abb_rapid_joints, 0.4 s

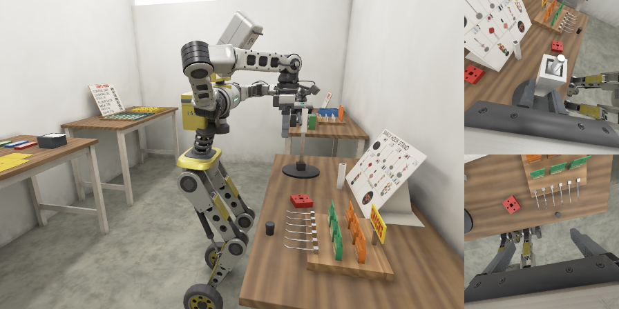R joints -11 123 24 115 123 -85 34, 348 -319 1070, 0 0 -100, 0 -100 0, 110. L joints 90 75 -89 110 124 -59 -51, 427 210 988, 16 -69 -71, -97 -23 0, 24. Torso joints 376. Base. Camera 367 -1234 1277, -21 93 -31, 98 21 -1
T_ROB_R: MoveAbsJ [-11.4,122.7,24.5,115.4,123.4,-85.3,34.5], vmax, fine, tool0;
T_ROB_R: g_MoveTo 110.0;
T_ROB_L: MoveAbsJ [90.5,74.7,-89.4,110.0,123.8,-59.0,-50.7], vmax, fine, tool0;
T_ROB_L: g_MoveTo 24.1;
Set_torso [376.3];
Set_base [0.0,0.0,0.0];

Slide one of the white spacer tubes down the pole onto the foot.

T_ROB_L: MoveAbsJ [77.7,72.9,-92.7,107.5,121.1,-47.8,-60.3], vmax, fine, tool0;
T_ROB_L: g_MoveTo 0.3;
